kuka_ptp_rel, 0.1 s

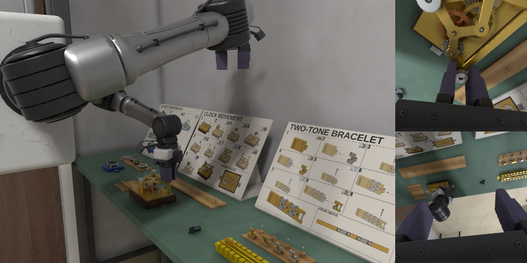R joints 108 1 -84 53 -79 105 -126, 606 22 451, 0 0 -100, 0 -100 0, 94. L joints 79 39 -103 114 74 -76 -160, 435 148 88, 0 0 -100, 85 53 0, 18. Torso joints 358. Base. Camera -39 -776 424, 53 83 -17, 84 -54 -2

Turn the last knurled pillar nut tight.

R: PTP_REL {A1 -0.01, A2 0.02, A3 0.00, A4 0.06, A5 0.01, A6 -0.01, A7 0.04}
L: GRIP(32.8)
